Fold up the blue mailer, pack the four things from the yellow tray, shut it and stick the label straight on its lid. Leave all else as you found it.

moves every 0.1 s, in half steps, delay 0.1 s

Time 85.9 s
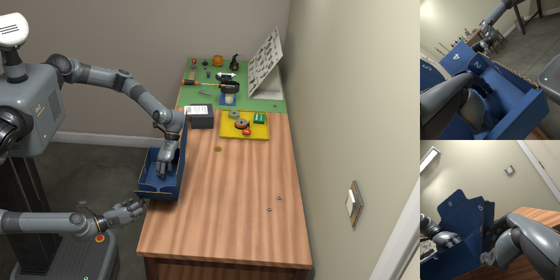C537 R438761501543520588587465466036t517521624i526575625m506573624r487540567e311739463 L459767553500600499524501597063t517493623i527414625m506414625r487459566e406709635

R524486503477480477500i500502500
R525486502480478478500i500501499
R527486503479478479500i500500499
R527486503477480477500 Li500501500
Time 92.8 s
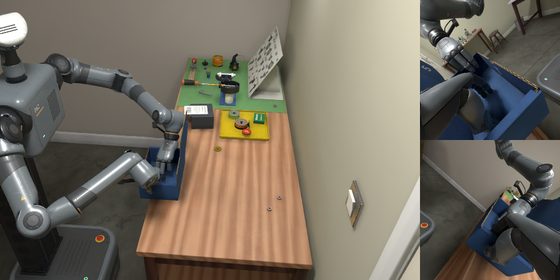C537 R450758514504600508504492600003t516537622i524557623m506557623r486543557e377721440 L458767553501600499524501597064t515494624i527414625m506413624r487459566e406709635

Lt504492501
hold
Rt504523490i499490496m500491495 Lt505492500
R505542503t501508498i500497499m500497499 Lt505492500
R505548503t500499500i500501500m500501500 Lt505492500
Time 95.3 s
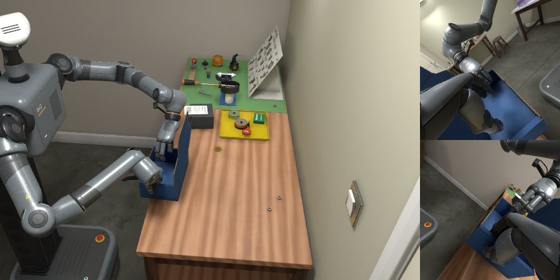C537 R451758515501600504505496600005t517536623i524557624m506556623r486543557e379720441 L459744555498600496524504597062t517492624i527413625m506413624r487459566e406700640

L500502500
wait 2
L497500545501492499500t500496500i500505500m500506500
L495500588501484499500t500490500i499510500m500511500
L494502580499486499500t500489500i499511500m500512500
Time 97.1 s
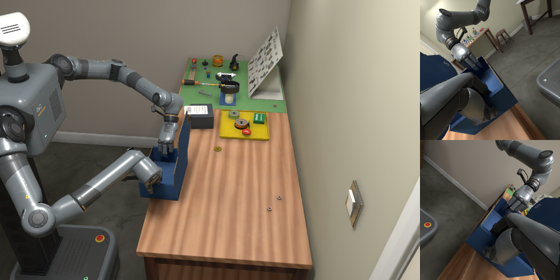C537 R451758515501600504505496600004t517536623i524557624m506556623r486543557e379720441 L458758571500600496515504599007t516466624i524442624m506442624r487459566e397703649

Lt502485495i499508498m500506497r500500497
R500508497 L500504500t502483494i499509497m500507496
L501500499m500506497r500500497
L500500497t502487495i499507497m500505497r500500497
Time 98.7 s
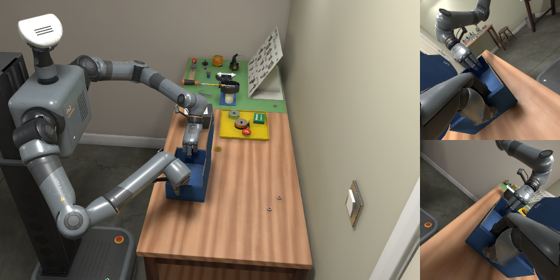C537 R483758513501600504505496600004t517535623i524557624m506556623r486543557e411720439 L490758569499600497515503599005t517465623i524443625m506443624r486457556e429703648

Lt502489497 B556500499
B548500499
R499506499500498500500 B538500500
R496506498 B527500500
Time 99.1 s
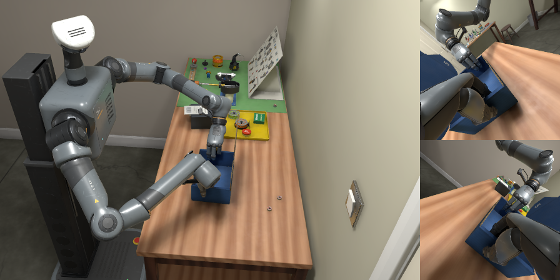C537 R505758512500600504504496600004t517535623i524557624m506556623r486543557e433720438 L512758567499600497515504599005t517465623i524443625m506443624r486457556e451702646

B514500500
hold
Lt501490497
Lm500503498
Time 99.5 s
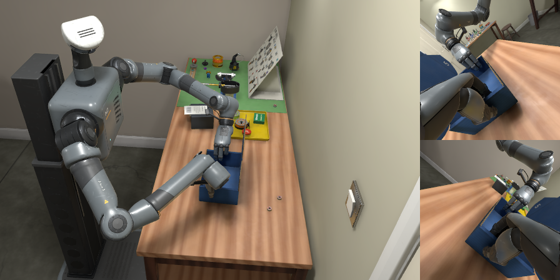C537 R508758511501600504504496600005t517535623i524557624m506556623r486543557e436720437 L515758567499600497515503599005t517465623i524443625m506443624r486457556e455703646

Lt501491497
L503500500i500505498
Lm500503499
hold
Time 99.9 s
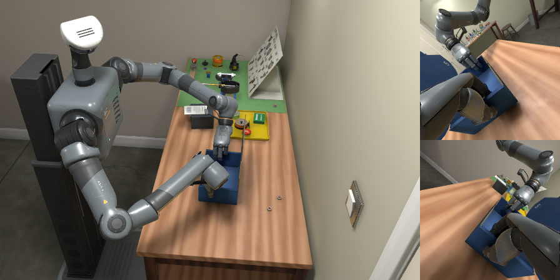C537 R508758511501600504504496600004t517535623i524557624m506556623r486543557e436720437 L515758567499600497515503599005t517465623i524443625m506443624r486457556e454703646

Lt501488496i499507497m500505498
Lt501487496
R500500500500500500500t501512496m500497499
R500502500t500506498i500496498m500498499 L500502500t501494498i500504499m500502499
R500508500t500500499i500500499m500500499 L500506500t500501500i500500501m500499500
R500508500t500499500i500501500m500501500 L500506500i500499500
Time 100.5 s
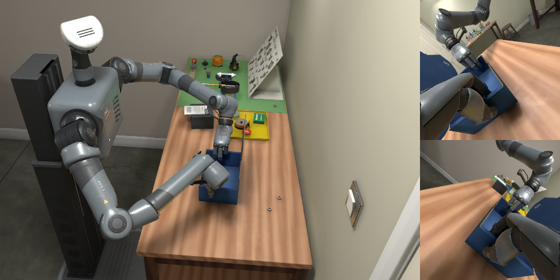C537 R508758511501600504504496600005t517535623i524557624m506556623r486543557e436720437 L515758567499600497515504599006t517465623i524443624m506443624r486457556e454703646

Rt500499500i500502500m500502500 L500506500t500502500i500498500m500498500
R500496500t500498500i500503500m500503500 L500496500t500502500i500497500m500497500
R500480500t500497500i500504500m500504500 L500478500t500503500i500496500m500496500
R500454500t500490501i501510501m500510501r500498504 L500454500t500509500i501490500m500491500r500501504
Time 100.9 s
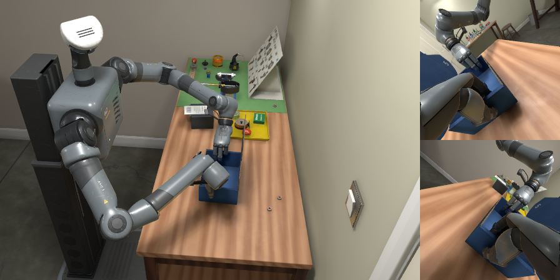C537 R508758511501600504504496600010t517532623i525560624m506559623r486543557e437719437 L515757567499600497515503599011t516468623i525440625m506440624r486457556e454702646

R499434499t500485501i501515501m500516502r500498506 L499434501t500514501i501486500m500486501r500502506
R500424494t500484501i502517501m500518502r500498507 L498434489500496500500t500517500i502483500m500482500r500503507
R505422488501502501500r500499505 L498450470500490497500i501487500m500486500r500501506
R514440464509510498500m500506500r500499504 L503476455500480494500r500500504
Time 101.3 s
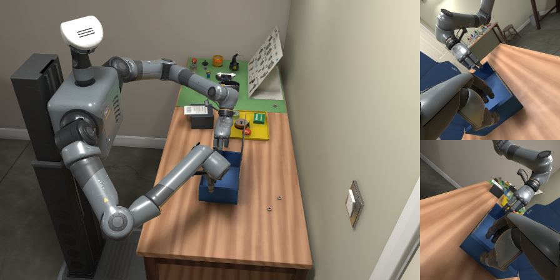C537 R509743511501600504504496600042t517517624i526576625m506576625r487541563e439714435 L515745565500600497513503599042t516483624i526424625m506424624r487460563e455698647

R521472433519520497500 L503500444500470494500r500499503
R524492415524526497500 L500510436501464492500r500500502
R524498409524528494500 L500512433501464489500
R524498412524528494500 L499522442499468490500
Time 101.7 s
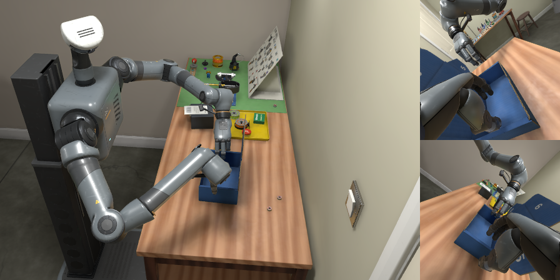C537 R513737499504599515517484597049t517514624i527580625m506579625r487540566e432715430 L516744555505600498493502600051t516487623i527419625m506419624r487460566e456699646

R525498414524528494500 L500536452499474493500
R537500427522528494500 L502558469499482496500
R554502447519526494500 L504580483
R571502472514524495500 L502580493
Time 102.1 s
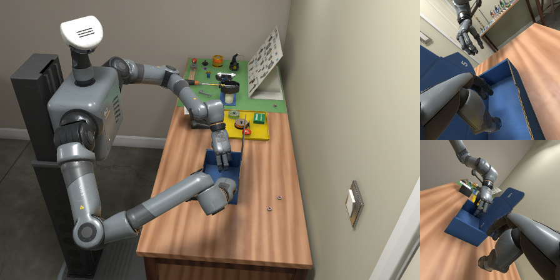C537 R519736481514594531536466587049t517514624i527580625m506579625r487540566e422717428 L516752544510599499474503597052t516487623i527419625m506419624r487460567e457706641

R587504493512524495500 L500568497
R572504521507518496500 L500548497
R541500549 L500534500
R509498559500504497500 L499524501
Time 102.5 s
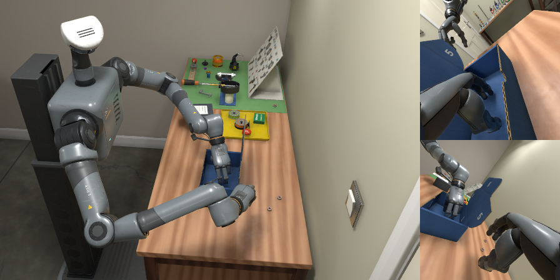C537 R537737480522590538548456576049t517514624i527580625m506579625r487540566e431720434 L517766543511599499473504596053t516488623i527419625m506419624r487460567e455713638

R488500553 L497532503
R470504532500504500500 L500536503t501499501
R454506514499506501500 L501536504t503499501
R444510509499512501500
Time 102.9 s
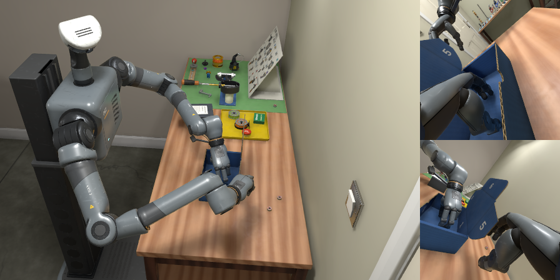C537 R533736489524590537549456575049t517514624i527580625m506579625r487540566e428722434 L516767542512599500473503596054t515489623i527419625m506419624r487460567e456713637

R440514516500516500500 Lt504497501
R444514528500520500500
R449512539501524501500 Lt504496501i500498500
R462506550501524501500i500499499 Lt505495501
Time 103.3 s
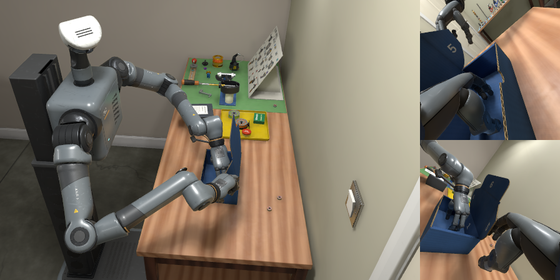C537 R520738492529590533558456568050t517514624i527581625m506579625r487540566e412725431 L516767542512599501474502596054t515490623i527420625m506419624r487460567e456713637

R475496559500524500500i500498499
R493488562500524500500 Lt505494501
R513480558500522500500
R521482542500516500500 Lt505494501i500498500
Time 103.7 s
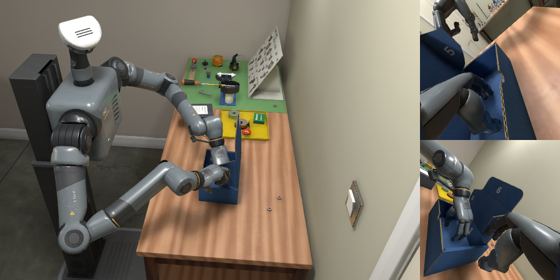C537 R513737503535590527570456556049t517514624i526578624m506579625r487540566e406732438 L517767542512599501474502596054t515489623i527419624m506419624r487460567e456713637

R516494521
Ri500502501 Lt505494501
Ri500503501 Li500501500
Lt505494501
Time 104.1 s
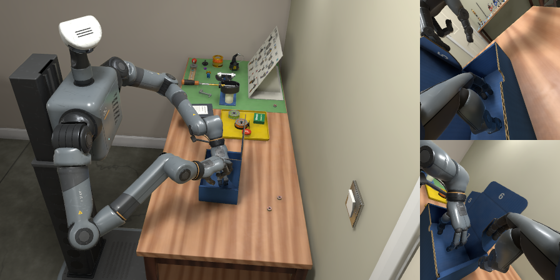C537 R515735509537590525574455550049t517514624i526579625m506579625r487540566e409736443 L517767542512599502474502596054t516489624i527418624m506419624r487460567e456713637

Lt506493501
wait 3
R508504501
hold
L497538505494500502500t506493500
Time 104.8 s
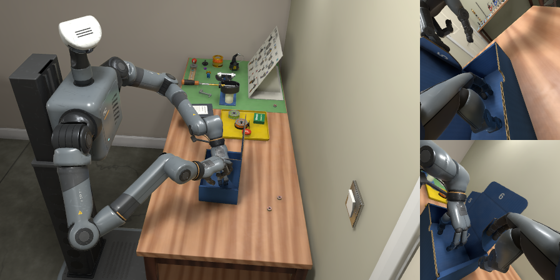C537 R515735509537590525574455550049t517514624i527580625m506579625r487540566e409736443 L517767542512599502474501596053t517488624i527419624m506419624r487460567e456713637

hold
hold
R486504478495504507500t500503500i500497500m500496500 Lt506497500i500496500m500496500
R466502453492508512500t500505500i500495500m500495500 Lt506502501i501491500m500493500
R458500444492510515500m500495500 Lt506504501i501490500
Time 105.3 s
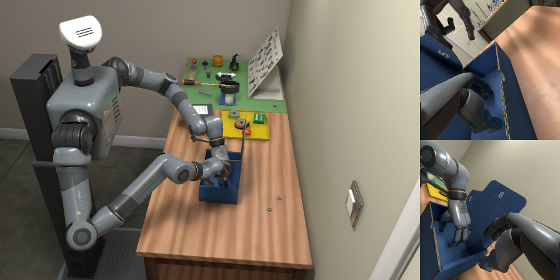C537 R512735505535591522576459550047t517515624i526578625m506578625r487540566e408736442 L517767543512599502474501596054t517488624i527417624m506417624r487460567e456713637

R458500446490510516500t500505500i499494500m500495500 L498532504t505505501
R467508457492510521500t500505500m500496500 L498504507t506505501i500499500e493494514
R478514469491508524500i500496500 L497470508t506505500i500502500
R484516479493508525500t500508499i500495499m500496499 L501438504t504505500
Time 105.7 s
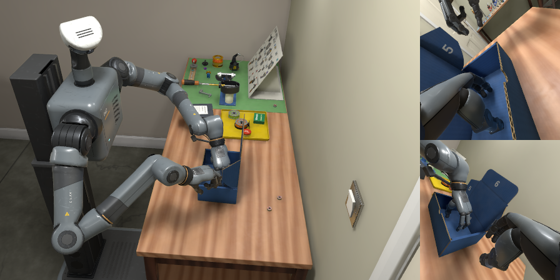C537 R503736494521597514585475545034t517521624i526571625m506571625r487540566e400731435 L517764543510599501474502596066t522493625i528410625m506412624r487460567e457711638

R484518482493508525500t500501500i500499500m500499500 L499420501t497502499
R484522482494508527500 L496420498t495501499i500501500
R488522484494508527500t500498500 L500424503t495500499
R495514491496506517500i500501500 L504440523500494500500
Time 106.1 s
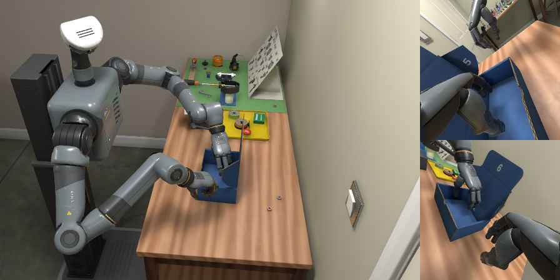C537 R499740490505599509591491541030t517523624i526570625m506570625r487540566e403729434 L516749543511599500474503596068t519495624i527411625m506412624r487460567e458706641

L507458550500486500500
L508478578499480501500
L511494600499476499500
R500500500 L515502607499472499500
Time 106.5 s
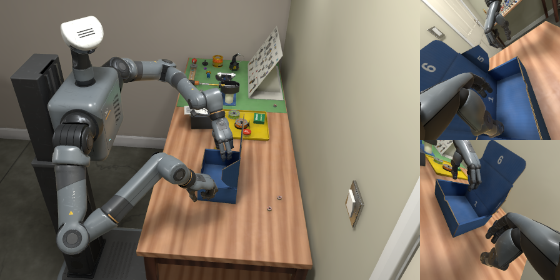C537 R499741489500600508592497540031t517523624i526571625m506570625r487540566e405729433 L518741556511599500463504593067t517495623i527411625m506412624r487460567e454700648

L514502610500472500500
L513500608500472500500
L515500607501472499500e445452538
L519504603501472499500
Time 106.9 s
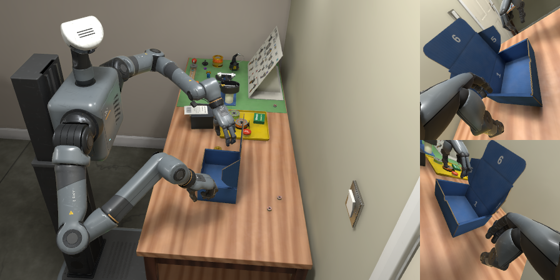C537 R499741489500600508592496540031t517523624i526571625m506570625r487540566e405728433 L521741583512599503442505581067t517495623i527411625m506412624r487460567e437690661

L528506598500472500500
R500500500 L541512589500474500500
L552514583501476499500
L555516580501474499500
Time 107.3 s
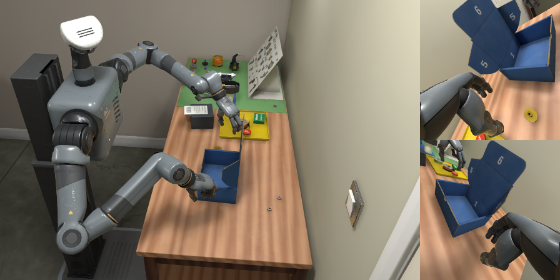C537 R499741489500600508592496540031t517523624i526571625m506570625r487540566e405728433 L528743601512599505428505569067t517495623i527411625m506412624r487460567e432686664

L556516579501474499500
L556516576501476499500
L556516576500476500500
L556516576501474499500
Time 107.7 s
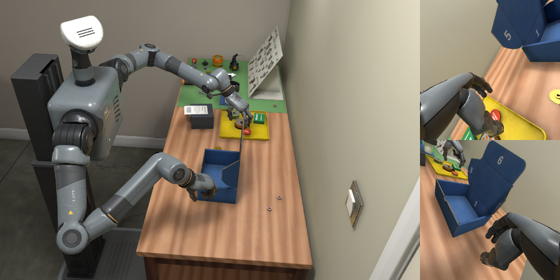C537 R499741489500600508592496540031t517523624i526571625m506570625r487540566e405728433 L541746618511599508416505555067t517495623i527411625m506412624r487460567e434688663

L558516577501474499500
L556516576501474499500
L556516576501476499500
L558516577501476499500
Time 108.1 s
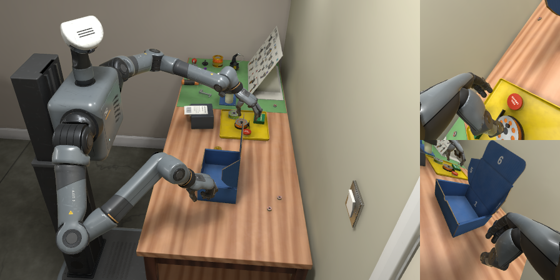C537 R499741489500600508592496540031t517523624i526571625m506570625r487540566e405728433 L553750635509599510407505537067t517495623i527411625m506412624r487460567e439693659

L556516576501474499500
L558516574503474497500
L552514568503478497500
L531508542501486499500
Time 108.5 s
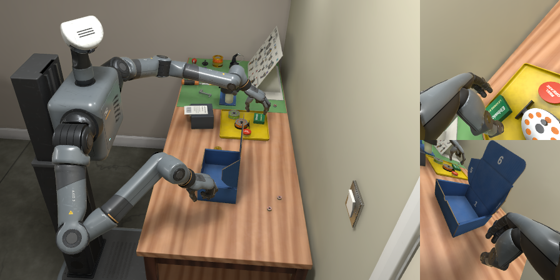C537 R499741489500600508592496540031t517523624i526571625m506570625r487540566e405728433 L566753653508599512402506519067t517495623i527411625m506412624r487460567e449697653

L512502513
L501498501
hold
hold
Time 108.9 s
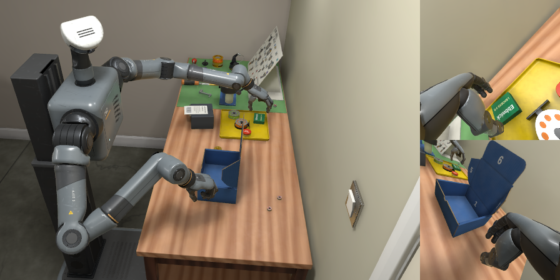C537 R499741489500600508592496540031t517523624i526571625m506570625r487540566e405728433 L568754656508599513401506515067t517495623i527411625m506412624r487460567e453698649

hold
hold
R494498500 L500498500
hold
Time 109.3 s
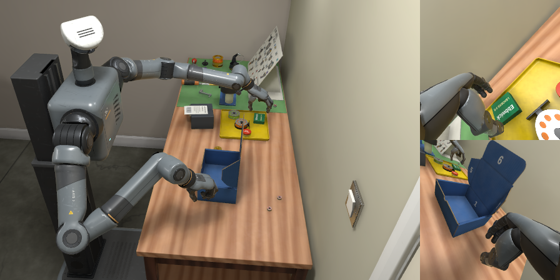C537 R498741489500600508592496540031t517523624i526571625m506570625r487540566e405728433 L569754656508599513401506515067t517495623i527411625m506412624r487460567e453698649

hold
hold
L503514495
L505528490
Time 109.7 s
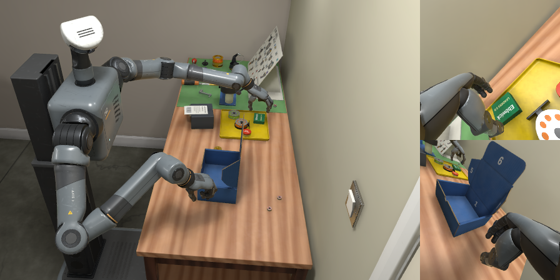C537 R498741489500600508592496540031t517523624i526571625m506570625r487540566e404728433 L569754656508599513401506515067t517495623i527411625m506412624r487460567e453698649

L504534489
L502532493
L500530497
L499524501
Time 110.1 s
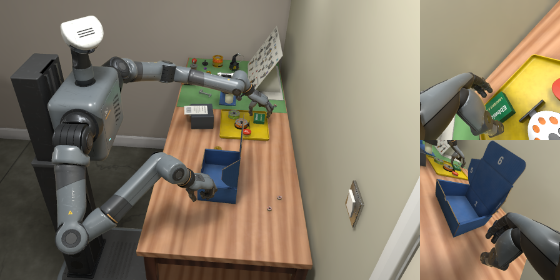C537 R498741489500600508592496540031t517523624i526571625m506570625r487540566e404728433 L569761654508599513401506515067t517495623i527411625m506412624r487460567e454701647

L493512501
L486502502e485494516
L481498503
L477500504
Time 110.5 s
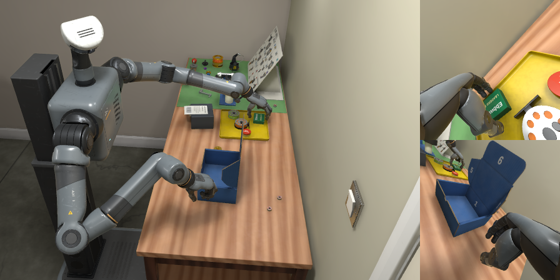C537 R498741489500600508592496540031t517523624i526571625m506570625r487540566e404728433 L567763655508599513401506515068t517495623i527411625m506412624r487460567e452701649

L477500504
L480500504
L487500501
hold
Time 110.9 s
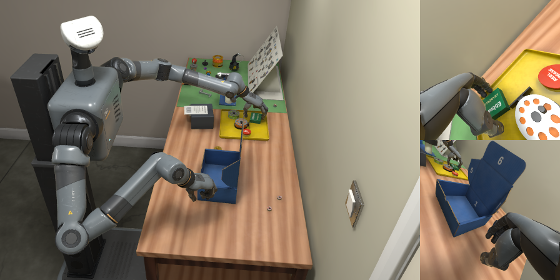C537 R498741489500600508592496540031t517523624i526571625m506570625r487540566e404728433 L563763655508599513401506515067t517495623i527411625m506412624r487460567e448701652

hold
hold
L506488500500504500500
L510480502500508500500
L507484502500506500500
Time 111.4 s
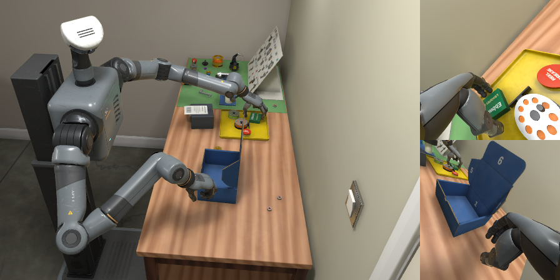C537 R498741489500600508592496540031t517523624i526571625m506570625r487540566e404728433 L563763655508599513401506516067t517495623i527411625m506412624r487460567e448700652

L506496500500504500500
L503506500
L500516500
L499522501
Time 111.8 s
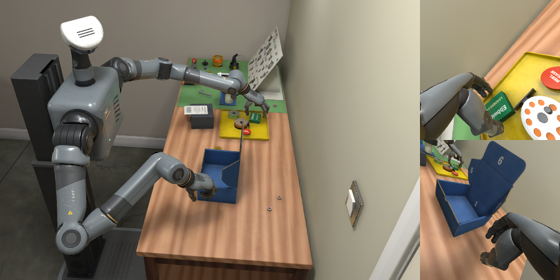C537 R498741489500600508592496540031t517523624i526571625m506570625r487540566e404728433 L564762656509599512402506520067t517495623i527411625m506412624r487460567e450700651

L500522500
hold
L500504500
hold
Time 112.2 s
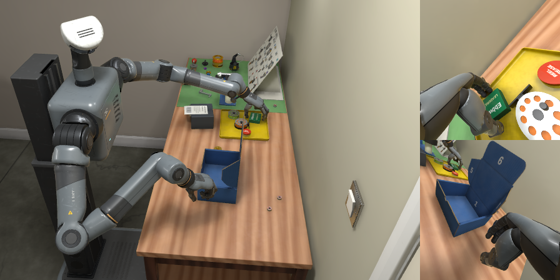C537 R498741489500600508592496540031t517523624i526571625m506570625r487540566e404728433 L564765656508599512402506519067t517495623i527411625m506412624r487460567e450702650

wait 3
Lt500493500i499506500m500506500
Lt500487500i499512500m500511500
Lt500497500i500504500m500505500
Lt500495500i500502500m500502500r500500499
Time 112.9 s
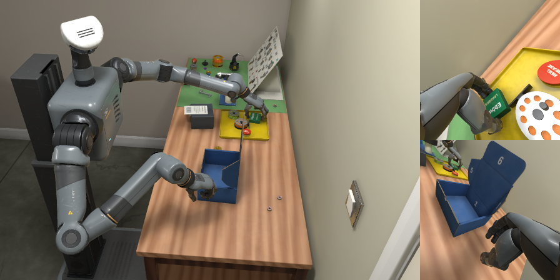C537 R498741489500600508592496540031t517523624i526571625m506570625r487540566e404728433 L564765656509599512402506519053t517488623i527419625m506419624r487460567e450702650

Lt500492500i500502500m500502500r500500497
hold
Lt500492500i500504500m500504500r500500497
Li500505500m500505499r500500497
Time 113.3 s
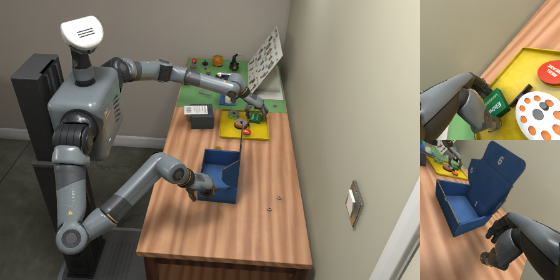C537 R498741489500600508592496540031t517523624i526571625m506570625r487540566e404728433 L564765656509599512402506519052t517486624i527419625m506418625r487460564e450702650

Lm500506499r500500497
Lm500505499r500500497
hold
Lt501492499r500500497
hold
